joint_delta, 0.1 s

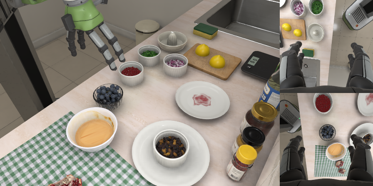R joints 50 -18 91 49 112 164 100, 372 -499 188, 12 1 -99, 76 -65 8, 126, tips 18 -74 147, 18 74 147, -18 74 147, -18 -74 147. L joints -26 48 48 16 135 138 113, 608 -97 250, 0 -15 -99, -73 68 -10, 126, tips 18 74 147, 18 -74 147, -18 -74 147, -18 74 147. Torso joints 803. Camera 449 -1010 530, 5 71 -70, 99 -10 -3

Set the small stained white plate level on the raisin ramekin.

R500499502499499501500500 L500501499499499500499500
